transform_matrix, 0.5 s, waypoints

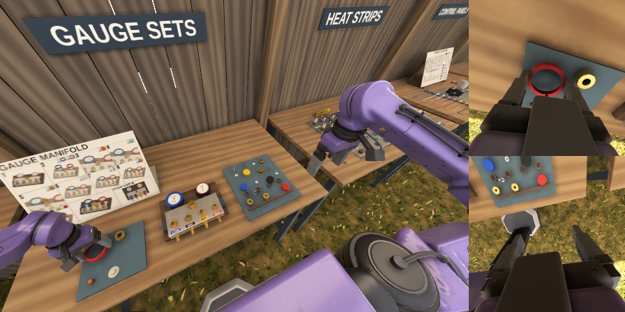R 303 -416 274, 0 0 -100, 0 -100 0, 94. L 450 356 25, 0 0 -100, 14 -99 0, 69. Base. Camera 125 -32 644, 64 -28 -72, -40 -92 0
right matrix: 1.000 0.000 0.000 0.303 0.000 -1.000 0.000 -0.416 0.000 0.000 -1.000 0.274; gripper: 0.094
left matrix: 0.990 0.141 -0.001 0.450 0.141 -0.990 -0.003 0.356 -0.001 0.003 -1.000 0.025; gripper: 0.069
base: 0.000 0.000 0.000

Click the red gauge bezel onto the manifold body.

right matrix: 1.000 0.000 0.000 0.303 0.000 -1.000 0.000 -0.417 0.000 0.000 -1.000 0.274
left matrix: 0.990 0.141 -0.001 0.467 0.141 -0.990 -0.003 0.273 -0.001 0.003 -1.000 0.096; gripper: 0.059
